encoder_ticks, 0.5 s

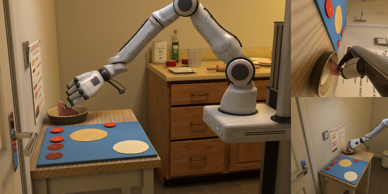R joints 23 34 102 -68 -49 -4, 794 -141 71, 79 -24 -57, 29 96 -1, 0, tips 22 69 174, 22 91 177, 10 64 89, -14 61 80, -31 59 72. Torso joints 507. Base. Camera 630 1332 451, -12 -97 -23, -99 13 -1
2305,2437,3204,1274,1491,2002,0,22,69,174,22,91,177,10,64,89,-14,61,80,-31,59,72,507,0,0,2048

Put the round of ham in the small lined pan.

2351,2486,3189,1282,1450,1972,0,22,75,171,23,82,174,10,64,89,-14,61,79,-30,59,73,507,0,0,2048
